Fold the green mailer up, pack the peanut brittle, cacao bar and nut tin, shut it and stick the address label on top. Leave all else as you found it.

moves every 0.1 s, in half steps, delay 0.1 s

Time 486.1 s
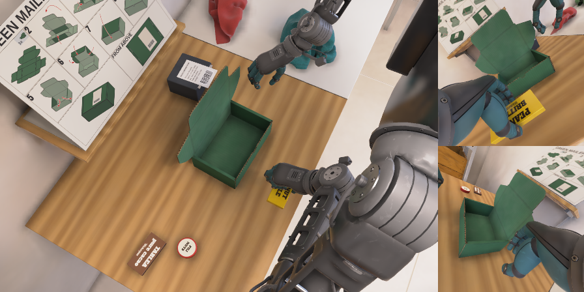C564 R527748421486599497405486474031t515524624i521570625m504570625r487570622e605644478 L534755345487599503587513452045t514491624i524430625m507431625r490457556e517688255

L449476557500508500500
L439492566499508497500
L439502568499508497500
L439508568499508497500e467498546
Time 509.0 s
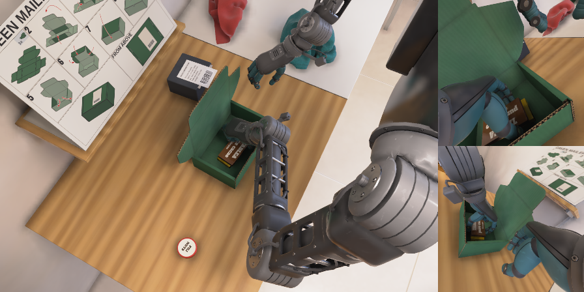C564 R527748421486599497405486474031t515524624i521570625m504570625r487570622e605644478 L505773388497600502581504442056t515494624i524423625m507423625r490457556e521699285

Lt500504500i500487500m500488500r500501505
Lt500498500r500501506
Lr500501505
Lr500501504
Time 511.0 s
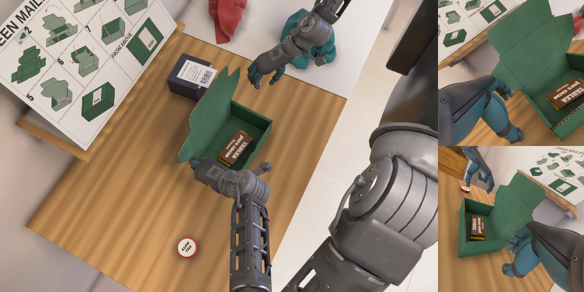C564 R527748421486599497405486474031t515524624i521570625m504570625r487570622e605644478 L484749344487599510577516439076t515499624i524408626m507408625r490460566e511673241

L464528407500486500500
L468536409500482500500
L469542411498478499500
L470544414499476497500e507484486
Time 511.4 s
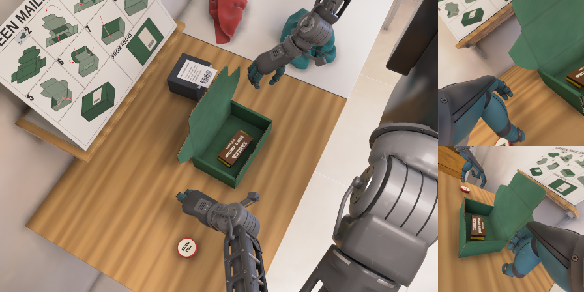C564 R527748421486599496405486474031t515524624i521570625m504570625r487570622e605644478 L476756325486599509584516448076t515499624i524408626m507408625r490460566e514664232

L470544414499474497500e506488489
L471546412498474499500e508492490
L479536432498480499500
L490516467
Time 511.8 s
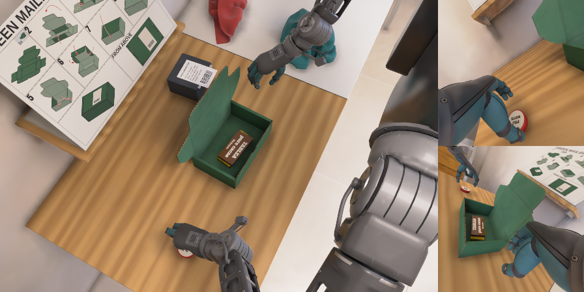C564 R527748421486599497405486474031t515524624i521570625m504570625r487570622e605644478 L469765306487599505592514464076t515499624i524408626m507408625r490460566e515661229

hold
hold
hold
L493514502499500496500t500503500i500497500m500496500
L489528502496500492500
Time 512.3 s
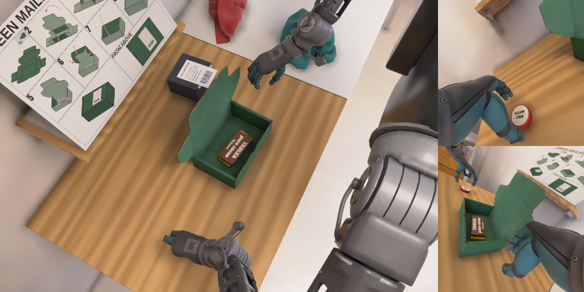C564 R527748421486599497405486474031t515524624i521570625m504570625r487570622e605644478 L469766304487599505593514466076t515499624i524408626m507408625r490460566e516661228

L490532505496500492500i500497500
L492528504498500493500
L496526501498500493500
L496524499498500495500
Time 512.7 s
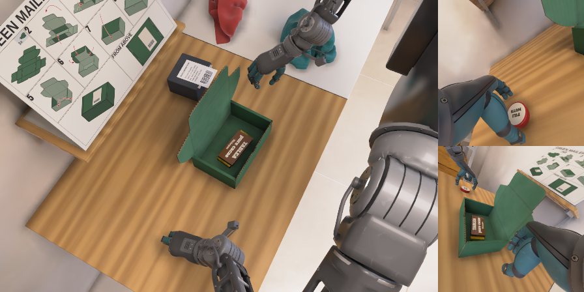C564 R527748421486599497405486474031t515524624i521570625m504570625r487570622e605644478 L467772305492600503593508465082t515502624i524405626m507405625r490460566e515665231

L497524501498500495500
L499522502499500496500
L499512502
hold
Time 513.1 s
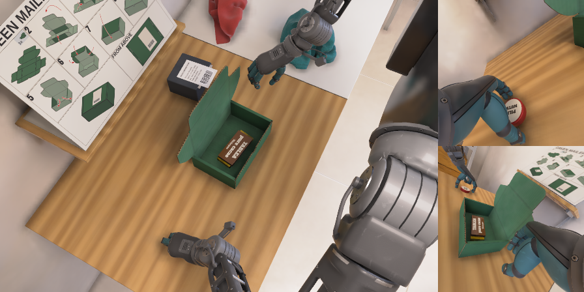C564 R527748421486599497405486474031t515524624i521570625m504570625r487570622e605644478 L466778305496600502594504465082t515502624i524405626m507405625r490460566e515668234

L501504498498500499500
hold
hold
Lt500493501i500505500m500506500
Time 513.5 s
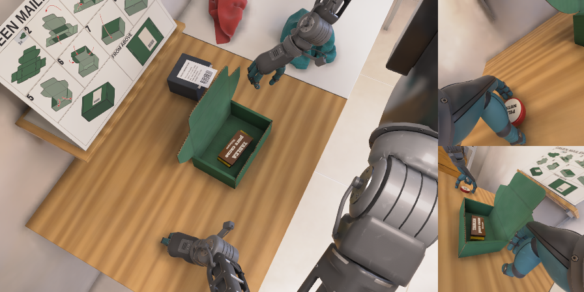C564 R527748421486599497405486474031t515524624i521570625m504570625r487570622e605644478 L466778305497600501594503465083t515503624i524405626m507405625r490460566e514668234

Lt500487500i500511500m500512500
Li500511500m500512500
Lt500487500i500511500m500512500
L498502499501500503500t500487500i500511500m500510500
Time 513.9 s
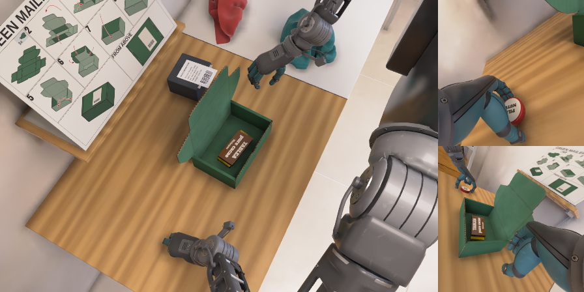C564 R527748421486599497405486474031t515524624i521570625m504570625r487570622e605644478 L467778305497600501594503465069t515498624i524414626m507415626r490460566e514668234

Lt500487501i500504500m500505500
Lt500487501i500505500m500504500
Lt500495500i500502499m500502499
Lt501491499i500504499m500504499r500499498
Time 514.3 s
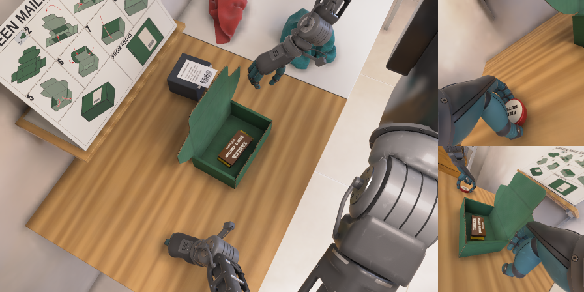C564 R527748421486599497405486474031t515524624i521570625m504570625r487570622e605644478 L466778305497600501594503465054t515491625i524422626m507423626r490460566e514668234

Lt501488499i499505499m499506498r500500497
Lt501487499
Lt501486499i499505500m500505499r500500497
Lr500500497
